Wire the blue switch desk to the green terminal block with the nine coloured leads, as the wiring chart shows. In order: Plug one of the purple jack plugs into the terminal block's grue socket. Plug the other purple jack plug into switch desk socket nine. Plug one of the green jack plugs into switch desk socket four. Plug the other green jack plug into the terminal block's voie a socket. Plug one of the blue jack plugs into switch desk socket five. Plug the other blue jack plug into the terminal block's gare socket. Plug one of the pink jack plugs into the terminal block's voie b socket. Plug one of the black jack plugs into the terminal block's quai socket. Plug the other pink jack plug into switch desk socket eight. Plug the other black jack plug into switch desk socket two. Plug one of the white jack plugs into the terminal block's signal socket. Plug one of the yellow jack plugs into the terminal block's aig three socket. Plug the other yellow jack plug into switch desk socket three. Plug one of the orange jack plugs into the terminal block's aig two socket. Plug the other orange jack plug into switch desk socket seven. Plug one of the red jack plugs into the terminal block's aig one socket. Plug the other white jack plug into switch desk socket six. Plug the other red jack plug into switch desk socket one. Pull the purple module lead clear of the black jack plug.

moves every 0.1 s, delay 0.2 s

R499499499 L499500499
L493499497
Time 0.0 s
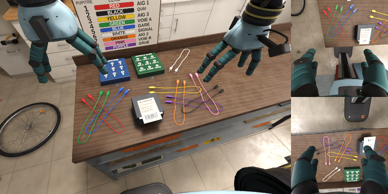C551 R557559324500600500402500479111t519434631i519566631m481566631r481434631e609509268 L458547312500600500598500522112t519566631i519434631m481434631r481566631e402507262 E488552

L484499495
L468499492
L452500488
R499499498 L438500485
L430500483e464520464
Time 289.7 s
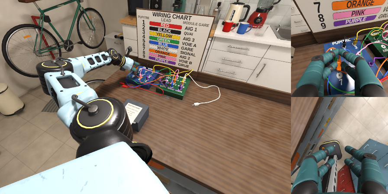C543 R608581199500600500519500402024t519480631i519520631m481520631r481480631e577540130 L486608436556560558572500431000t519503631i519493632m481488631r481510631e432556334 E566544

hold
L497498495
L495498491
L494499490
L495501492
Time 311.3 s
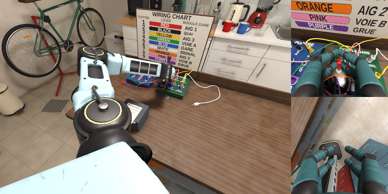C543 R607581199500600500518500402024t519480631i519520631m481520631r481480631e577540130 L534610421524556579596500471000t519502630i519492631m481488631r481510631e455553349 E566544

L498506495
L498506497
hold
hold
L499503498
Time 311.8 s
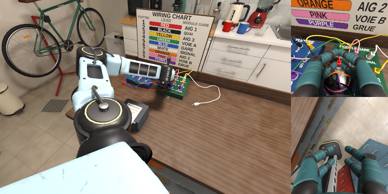C543 R607581199500600500518500402024t519480631i519520631m481520631r481480631e577540130 L534611419524556579596500471000t519502630i519492631m481488631r481510631e454553349 E566544

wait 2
L499506498
L498509499
L498511500
L499512500
L499513501
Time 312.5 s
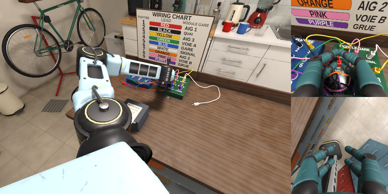C543 R608581199500600500518500402024t519480631i519520631m481520631r481480631e577540130 L534611420524556579596500471000t519502630i519492631m481489631r481510631e455553349 E566544

L500513503
L500511503
L500512503
hold
hold
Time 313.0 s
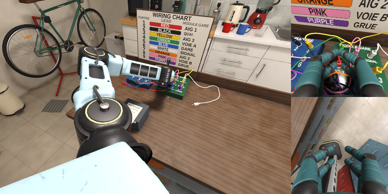C543 R608581199500600500518500402024t519480631i519520631m481520631r481480631e577540131 L534613420524556579596500471000t519502630i519492631m481488631r481510631e456553350 E566544

L500506501t500478486m500534477
L499501499t500487492i500526484m500526485r500475485
L499500499t500504499i500505496m500507496r500494496
L499499498t500517501i500489500m500493500r500509500
L497493491t500516501i500486500m500492500r500511500
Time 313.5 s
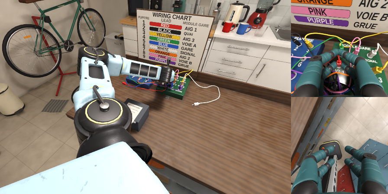C543 R608581199500600500518500402024t519480631i519520631m481520631r481480631e577540131 L534613420523557579596500471000t519503630i519492631m481488631r481510631e456553350 E566544

L495486482i500485502m500491501r500511501
L494474468499502501500i500493501m500493501r500510501
Re500499500 L496464458495506502500i500498500e474498487
L508462455489513505500t500501500m500499500r500505500
L523467458482521508500i500501500m500502500r500501500
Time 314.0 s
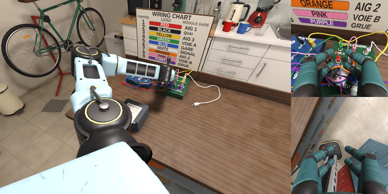C543 R607581199500600500518500402024t519480631i519520631m481520631r481480631e577540130 L532608412524558578595500470024t519520631i519479631m481478631r481522631e451552347 E566544

L536477463478527512500r500497500
L544485468476530514500r500496500
L549492470476531517500
L550496470477532519500
L550500469479532521500
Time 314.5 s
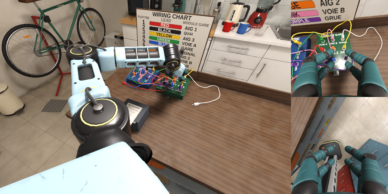C543 R608581199500600500518500402024t519480631i519520631m481520631r481480631e577539130 L542598398533577554584502445024t519520631i519480631m481479631r481522631e450551347 E566544

L549505469481532522500
Re500499500 L549514468483531523500e582495506
L547523468486529523500
L539531473490525520500
L528536479494520516500
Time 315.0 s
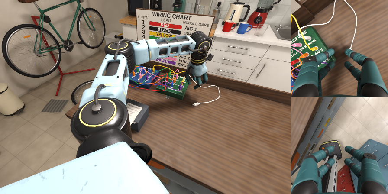C543 R607581199500600500518500402024t519480631i519520631m481520631r481480631e577540130 L565601383518598510546501411024t519520631i519480631m481479631r481521631e478550354 E566544

L516535487497513510500
L507530493
L502519497
L500511498
L499504499
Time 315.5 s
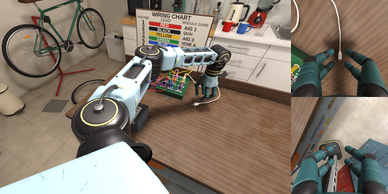C543 R607581199500600500519500402024t519480631i519520631m481520631r481480631e576539130 L574615376500600500524499403024t519520631i519480631m481480631r481521631e501553350 E566544

hold
hold
hold
L499507500500499500500
L500514500
L500519500500498500500
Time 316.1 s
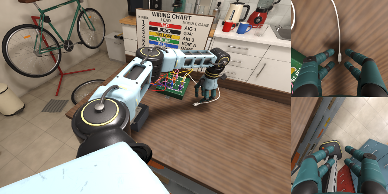C543 R607581199500600500518500402024t519480631i519520631m481520631r481480631e576539130 L574617376501600500524500403024t519520631i519480631m481480631r481521631e502554350 E566544

L500519500
L499517499
L499514499t500495500i500505500m500506500r500495500
L499510499
L499506500t500495500i500505500m500506500r500495500
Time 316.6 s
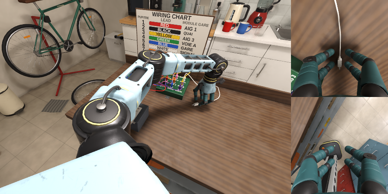C543 R607581199500600500518500402024t519480631i519520631m481520631r481480631e576539130 L574624376500600500526500404024t519520631i519480631m481480631r481521631e503556350 E566544

Lt500495500i500505500m500506500r500495500
Lt500495500i500505500m500506500r500495500
L499501499t500495500i500505500m500506500r500495500
Lt500495500i500505500m500501500r500499500
Lt500495500i500505500
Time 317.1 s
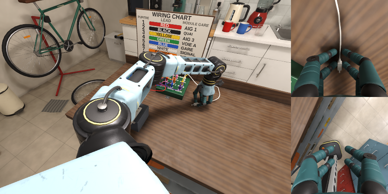C543 R607581199500600500518500402024t519480631i519520631m481520631r481480631e576539130 L574626376500600500526500404009t519512631i519487631m481487631r481514631e504557349 E566544

L499503499t500495500i500505500r500500499
Lt500495500i500505500
L499503499t500495500i500505500
Lt500494500i500506500
Lt500494499i500507499
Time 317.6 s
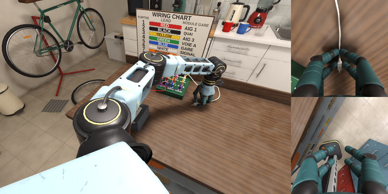C543 R607581199500600500518500402024t519480631i519520631m481520631r481480631e576539130 L575627377500600500526500404000t519506632i519492632m481487631r481514631e504557350 E566544

L499504500499500501500t500492496i500512495m500510496r500491497
L499504500499500502500t500482490i500526485m500525488r500477489
L499502500t500475484i500537474m500535478r500466480
L499498499t500473482i500538471m500536475r500464477
L498487499r500465477
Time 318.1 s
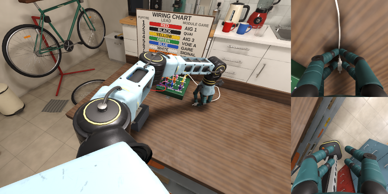C543 R607582199500600500518500402024t519480631i519520631m481520631r481480631e577539130 L575626377500600500526500404000t519504632i519493632m481489631r481512631e504557350 E566544

L496472500500500499500t500474483
L489452503502497495500
L479439508503494491500
L465435514504491488500
L452438520505489485500
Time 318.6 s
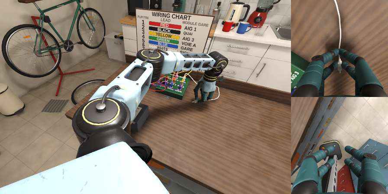C543 R607581199500600500519500402024t519480631i519520631m481520631r481480631e576539130 L573619377501600501527500404000t519503632i519494632m481490631r481512630e500554350 E566544

L441447525506487483500
L433457528507485482500
L428468530509484481500
L425475531511483480500
Re501500501 L425482534512483480500t500475483e421509466
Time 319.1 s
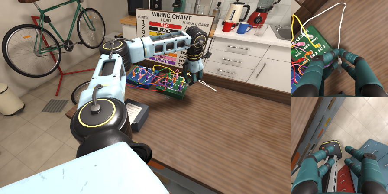C543 R607581199500600500518500402024t519480631i519520631m481520631r481480631e576539130 L555595386522597511542501409000t519503632i519494632m481490631r481512630e471549353 E566544

L428488538513483481500e432512462
L438492546514483482500
L450494555514484483500
L471494564514485485500
L489496570515486486500
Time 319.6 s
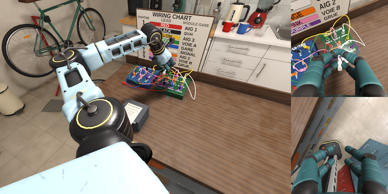C543 R608581199500600500518500402024t519480631i519520631m481520631r481480631e577540130 L526587402543583536564500423000t519503631i519493632m481490631r481512630e439553340 E566544

L496507567514487488500t500481488i500531479m500529483r500472484
L494520559512489490500t500487493i500522487m500521490r500480491e517503512
L489531541509492494500t500494496i500512493m500511495r500489496
L486537524506495496500t500498498i500506497m500506498r500495499
L488535510504497498500i500505497r500495498
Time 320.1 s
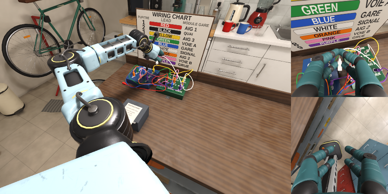C543 R608582199500600500518500402024t519480631i519520631m481520631r481480631e577539130 L518588430548565558577499437000t519503631i519493632m481490631r481512631e440553341 E566544

L493528503t500497498
L497518500t500497498
L500510499
hold
Lt500497499
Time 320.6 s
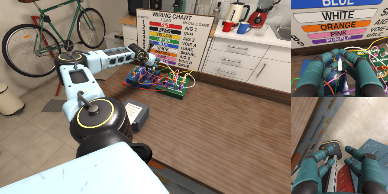C543 R608581199500600500518500402024t519480631i519520631m481520631r481480631e577539130 L514601437548560564580500440000t519505631i519493631m481489631r481513631e442554342 E566544

Li500505498
Lt500498499
Li500504498
hold
hold
hold
L499498498i500504498
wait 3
L500505498
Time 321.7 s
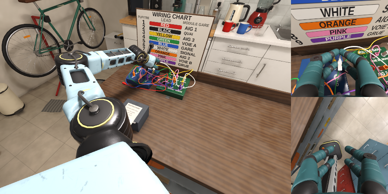C543 R608581199500600500518500402024t519480631i519520631m481520631r481480631e577539130 L514602436548560564580500441000t519505631i519493631m481489631r481513631e442554342 E566544

L500511497
L500515497
L499515498
L499513498
L498509499t500498499
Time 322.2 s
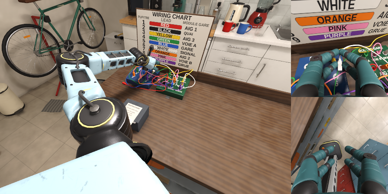C543 R608581199500600500518500402024t519480631i519520631m481520631r481480631e577539130 L515606436548560564580500441000t519505631i519493631m481489631r481513631e442554342 E566544

L494505502
L489502505
L484500507
L482499508
L480499509t500489494i500517491m500519491r500481492
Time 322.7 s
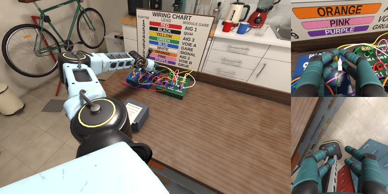C543 R608581199500600500518500402024t519480631i519520631m481520631r481480631e577539130 L512610437548560564580500440000t519506630i519493631m481489631r481513631e443554343 E566544

L482499509t500480488i500529480m500531481r500469482
L486499507t500476485i500535474m500536475r500463476
L491499503r500464476
L498498499t500477486
L504497495t500477486i500535474
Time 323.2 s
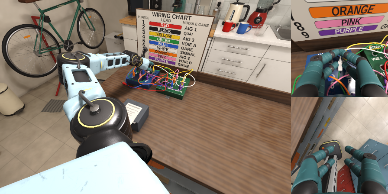C543 R607581199500600500518500402024t519480631i519520631m481520631r481480631e577539130 L506609441548560564580500441000t519503629i519494630m481491631r481513631e442554342 E566544

L510496492t500476486
L513495490i500536474e500501500
L513496490
L511497491
L508498493t500476485i500538473
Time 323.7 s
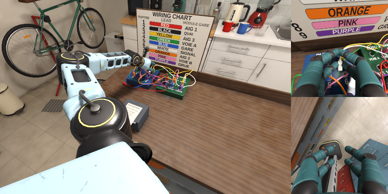C543 R608581199500600500518500402024t519480631i519520631m481520631r481480631e577539130 L509609439548560564580500440000t519503630i519493631m481491631r481513631e442554342 E566544

L504499496
hold
hold
hold
L500501500
L499503502
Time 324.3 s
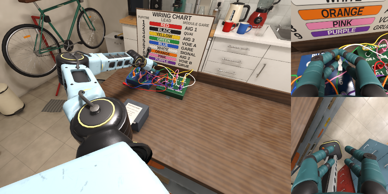C543 R608581199500600500518500402024t519480631i519520631m481520631r481480631e577539130 L511608437548560564580500441000t519503630i519494632m481491631r481513631e442554342 E566544

L494503505
L488501508
L484499510
L482499511
L481499510
